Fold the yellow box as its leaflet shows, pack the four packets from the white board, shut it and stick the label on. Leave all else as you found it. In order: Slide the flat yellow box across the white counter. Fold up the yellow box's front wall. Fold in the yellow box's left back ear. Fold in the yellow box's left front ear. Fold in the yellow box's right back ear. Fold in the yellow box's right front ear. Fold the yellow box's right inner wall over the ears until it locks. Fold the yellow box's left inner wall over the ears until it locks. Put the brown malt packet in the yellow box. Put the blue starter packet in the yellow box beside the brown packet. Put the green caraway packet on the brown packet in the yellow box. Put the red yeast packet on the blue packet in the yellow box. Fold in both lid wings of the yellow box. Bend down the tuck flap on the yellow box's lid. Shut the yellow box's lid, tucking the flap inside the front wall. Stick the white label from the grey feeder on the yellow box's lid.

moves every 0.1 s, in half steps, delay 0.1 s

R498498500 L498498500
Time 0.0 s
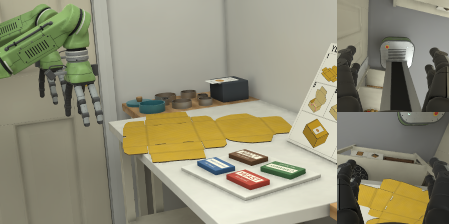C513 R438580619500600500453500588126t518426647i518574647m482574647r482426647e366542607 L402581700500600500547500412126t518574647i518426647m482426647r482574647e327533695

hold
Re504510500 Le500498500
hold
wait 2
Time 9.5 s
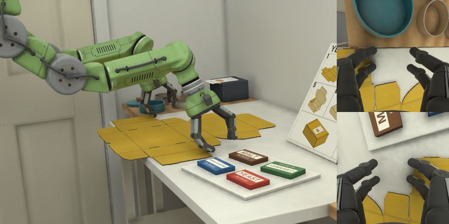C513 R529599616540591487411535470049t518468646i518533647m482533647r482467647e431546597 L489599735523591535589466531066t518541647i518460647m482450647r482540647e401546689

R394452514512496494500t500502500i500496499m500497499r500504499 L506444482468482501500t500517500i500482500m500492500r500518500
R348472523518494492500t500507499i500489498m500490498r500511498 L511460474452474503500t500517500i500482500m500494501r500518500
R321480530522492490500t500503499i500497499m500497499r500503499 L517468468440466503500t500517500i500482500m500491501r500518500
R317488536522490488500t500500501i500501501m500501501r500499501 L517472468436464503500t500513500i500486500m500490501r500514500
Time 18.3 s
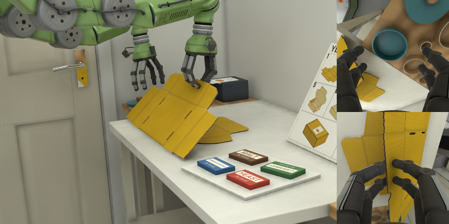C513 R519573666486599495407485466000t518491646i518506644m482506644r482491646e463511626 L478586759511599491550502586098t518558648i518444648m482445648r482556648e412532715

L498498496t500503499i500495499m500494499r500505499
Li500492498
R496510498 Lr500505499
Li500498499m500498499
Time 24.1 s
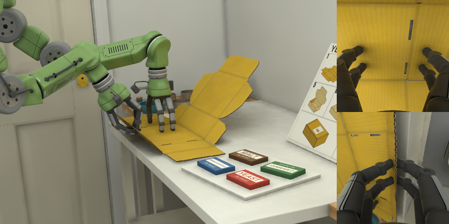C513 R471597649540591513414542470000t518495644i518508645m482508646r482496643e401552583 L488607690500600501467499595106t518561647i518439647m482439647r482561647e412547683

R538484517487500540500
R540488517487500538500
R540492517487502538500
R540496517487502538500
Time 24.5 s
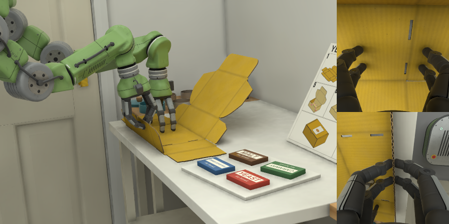C513 R477596651516599506407516467000t518495644i518508645m482508645r482495644e413549595 L488607690500600502467498594106t518561647i518439647m482439646r482561647e412547683

R538504517487500534500
R536510515489500530500 Li500499500
R530514513491502526500t500519489i500471482m500469480
R526518511493502522500
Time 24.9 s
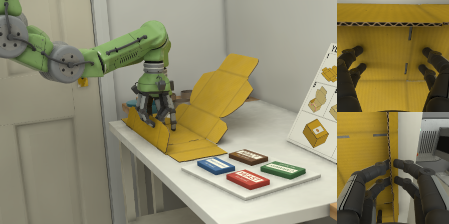C513 R485597654487599496407486467000t518494645i518507644m482507645r482494644e434539610 L488607690500600502467498594106t518561647i518439646m482439646r482561647e412547683

R516516508496500512500
R506510504498500504500
R494500498500500498500t500521487i500472483r500529481
R482490494502502494500
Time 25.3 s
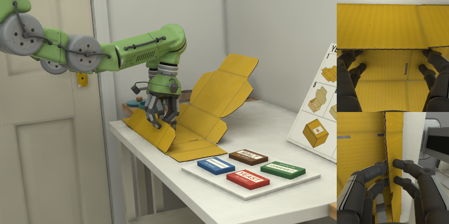C513 R487598655478597493408476468000t518493645i518507644m482507645r482493645e439537613 L488607690500600502467498594106t518561647i518439646m482439646r482561647e411547683

R472488491502502490500
R466490489502500490500 Li500500501m500500501
R464498489504500492500
R466506491504502492500
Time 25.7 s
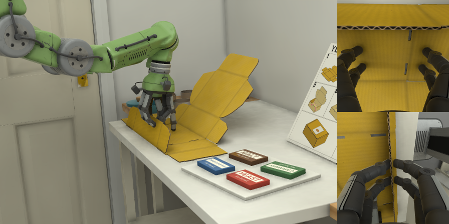C513 R482596653484598494407483467000t519494645i518507644m482507645r482495644e431540608 L488607690500600502467498594106t518561647i518438646m482439646r482561647e411547683

R474508493502502494500t500519489m500469480r500527483
R484510496
R492510500i500471482m500468478r500525484 Li500500501
hold
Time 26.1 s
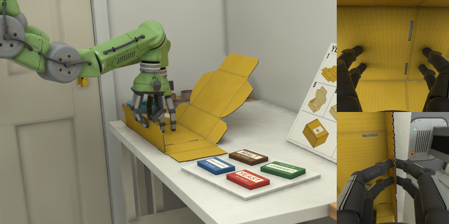C513 R479596652488599496406487467000t519495644i518507645m482508645r482495643e427542606 L488607690500600502467498594106t518561647i518439647m482439647r482561647e411547683

hold
L488494518502500502500t500494500i500506500m500505500r500494500
L479466548498498500500t500489500i500511500m500511500r500489500
L472448593496498498500t500489500r500488500
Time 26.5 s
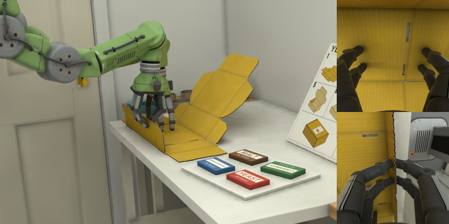C513 R479596652488599496406487467000t519495644i518507645m482508645r482496643e427541606 L486604694500600501466499594095t518555647i518444647m482444647r482555647e410547684

L461452631498498500500t500493500i500509500m500510500r500495500
L471464643500496500500t500496500i500504500m500504500r500495500
L497472632502494500500t500499500i500500499m500499500r500499500
L545476619504478496500t500502500i500507500m500506500r500491500
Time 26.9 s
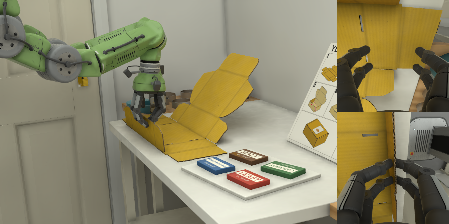C513 R479596652488599496406487467000t519495644i518507645m482508645r482495643e427542606 L482596721501600499463501593080t518548647i518452647m482452647r482548647e410544694

L590480606504456490500i500502500m500502500r500498500
L604500582504446486500t500500499i500503500r500498500
L585534550504448486500t500491499i500510499m500509499r500492499
L554554515502464490500t500497500i500499500m500499500r500502500
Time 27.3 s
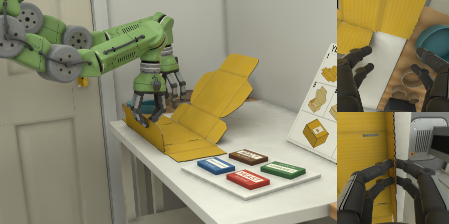C513 R479596652488599496406487468000t519495644i518507645m482508645r482495643e427541606 L499596737506600502438503579077t518548646i518455647m482455647r482544647e423537703

Rt500518490i500470481m500467478r500524486 L534554485502488494500
L517538478502502496500m500495500
L506518486
hold
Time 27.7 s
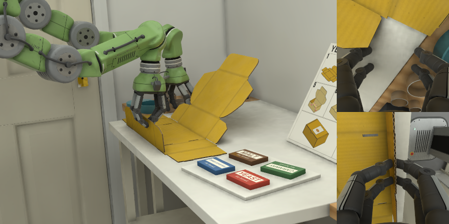C513 R479596652488599496406487468000t519495644i518507645m482508645r482495643e427541606 L505606736509600503431504573076t518546647i518454647m482454647r482546647e429534704

hold
L496498498500504502500
L482492492498516508500
L466486487496530516500
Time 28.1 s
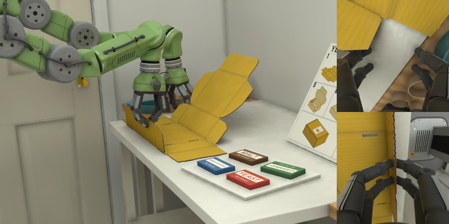C513 R479596652488599496406487468000t519495644i518507645m482508645r482495643e427541606 L504605735507600503435503576076t518546647i518454647m482454647r482546647e428534704

L456488481494534518500
L454496479494530516500
L456502479498526510500
L455506477500524504500
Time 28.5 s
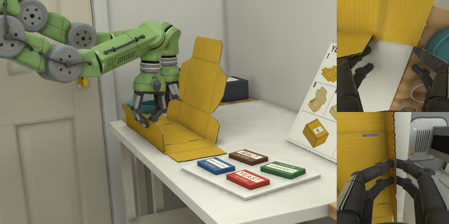C513 R479596652488599496406487468000t519495644i518507645m482508645r482495643e427541606 L495604732497600499453500588077t518546647i518454647m482454647r482546647e425536702

Rm500467477 L451504471502524496500
L453496465504520490500
L467490459506514486500
L487486452508506482500
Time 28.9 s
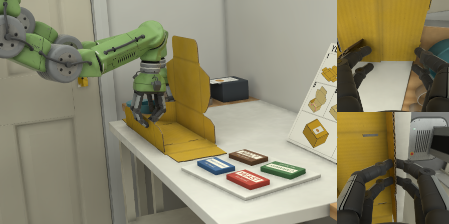C513 R479596652488599496406487468000t519495644i518507645m482508645r482495643e427541606 L486604725504600502465500594076t518546647i518454647m482454647r482546647e412545696

L503486442506502484500
L512486432504500488500
L524480431
L533476437
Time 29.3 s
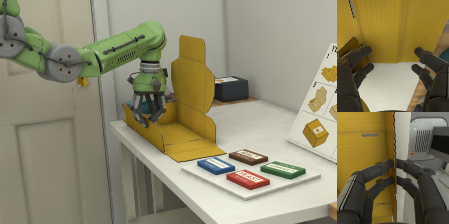C513 R479596652488599496406487468000t519495644i518507645m482508645r482495644e427541606 L489600712513599505466499594076t518546647i518454647m482456647r482546647e407549689

L539486445
L539504453m500497500
L535514467
L526514481500502498500r500499500
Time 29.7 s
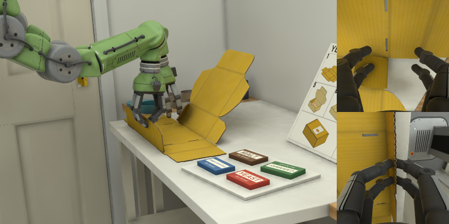C513 R479596652488599496406487468000t519495644i518507645m482508645r482495644e427541606 L497600703512599505466499594076t518546647i518454647m482455647r482546647e413546687

L490486500
L452454517t500498500i500502500m500501500r500498500
Rt500517491i500469480m500466476r500524487 L423436536498498502500t500496500i500506500m500507500r500494500
L405436548t500491499i500513499m500514499r500488499
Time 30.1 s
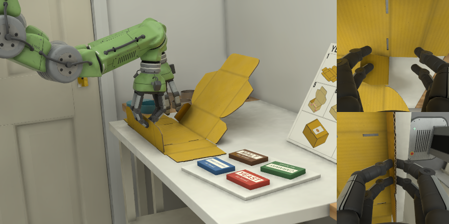C513 R479596652487599496406487468000t519495644i518507645m482508645r482495644e427541606 L492595704513599505467500594074t518545647i518455647m482455647r482545647e410547687

L385452541496500506500t500486499i500519498m500520498r500481498
L368474523494502508500t500501500i500498500m500497500r500502500
L358488507490500508500
L360494497488500508500t500502501i500495501m500495501r500505501
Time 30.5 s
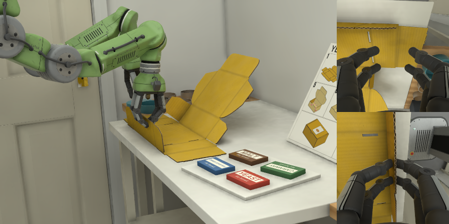C513 R479596652488599496406487468000t519495644i518507645m482507645r482495644e427541606 L464586711510599500467503594062t518540646i518462646m482462647r482538646e389549686

Re500506500 L390504494488500510500t500501500i500496500m500497500r500504500e423490478
L430518498490500510500t500499500i500499500m500499500r500501500
L462546501490500508500i500499500m500499500r500501500
L486568502492500504500t500499500i500501500m500501500r500499500
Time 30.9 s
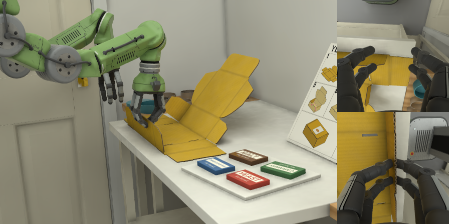C513 R479596652488599496406487468000t519495644i518507645m482507645r482495644e427542606 L447590710505600493467509594064t518540647i518460647m482460647r482540647e378549683

L518556506492500502500t500495499i500507499m500507499r500493499
L548532509494500500500t500498500i500502500m500502500r500498500
L572512510496500498500t500496500i500506500m500506500r500494500
L584504506498500498500t500501500i500499500m500498500r500501500
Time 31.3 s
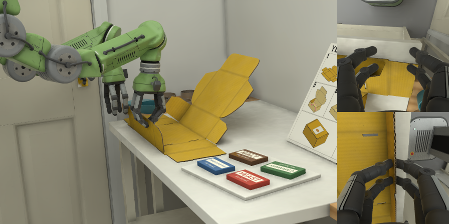C513 R479596652488599496406487468000t519495644i518507645m482507645r482495644e427542606 L455599712504599488467513593057t518536646i518464646m482464646r482536646e385552686

L584500492t500501500
L575498476m500496500
L561498455502500502500m500496500
L545498437504500508500
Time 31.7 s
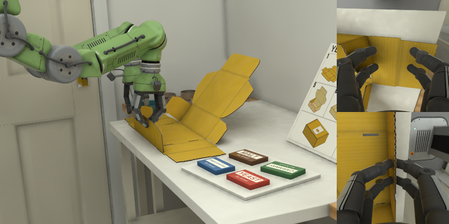C513 R479596652488599496406487468000t519495644i518507645m482507645r482495644e427542606 L472599708503599488467513593058t518537646i518464646m482463646r482537646e398550689

L522500433502500512500m500498500
L505502438498500512500i500497500m500501500
L491502448496500510500i500497500
L485500462496500508500i500497501
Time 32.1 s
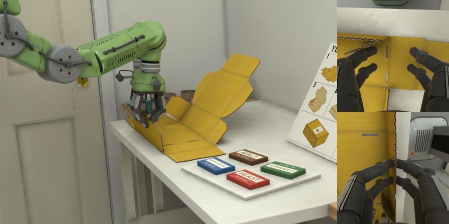C513 R479596652488599497406487468000t519495644i518507645m482507645r482495644e427542606 L474600695495599488466510593058t518537646i518464646m482462646r482537646e402548686

L498498494498500500500i500497501
L513498524502500492500
L509494552502500484500
L497486566498500480500
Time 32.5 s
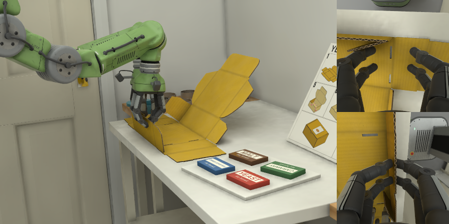C513 R479596652488599497406487468000t519495644i518507645m482507645r482495644e427542606 L475599699499599488466511593060t518537646i518461647m482462646r482537646e402549687

L484462568494500484500
L479440558492500492500i500501500
L487452534494500496500
L494480512
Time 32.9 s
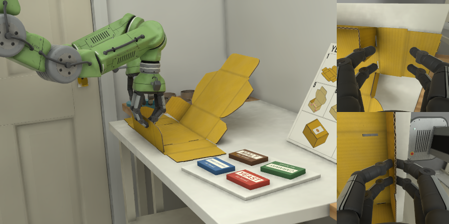C513 R479596652488599496406487468000t519495644i518507645m482507645r482495644e427542606 L472590710507598483467519593060t518537646i518461647m482462646r482537646e399547691

hold
hold
L500500498
hold
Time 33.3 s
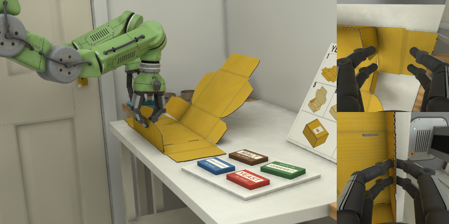C513 R479596652488599496406487468000t519495644i518507645m482507645r482495644e427542606 L472590710507598483467519593060t518537646i518462647m482462646r482537646e399547692

hold
L482458482502534490500t500497500i500503499m500503500r500498500
Rt500516491i500469479m500466475r501524487 L461422465506568480500t500492500i500508499m500508500r500492500
L449418449507586474500t500488500i500512500m500512500r500488500
L447440439509588476500t500488500i500512500m500512500r500488500
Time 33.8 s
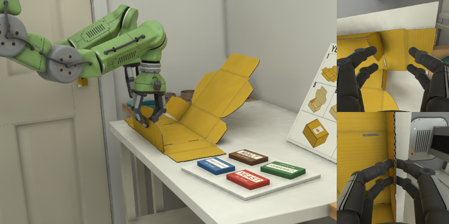C513 R479596652487599496406487468000t519495644i518507645m482507645r482495644e427542606 L467580706511598483499518598050t518532646i518466646m482467647r482533646e392544688

L456458433513588478500t500497499i500504499m500505499r500496499
L472474433516588480500t500489497i500516496m500516496r500484496
Re500504500 L499500440520594480500t500498500i500503500m500503500r500497500e472490481
L521526450522598482500t500494499i500509498m500508498r500492498
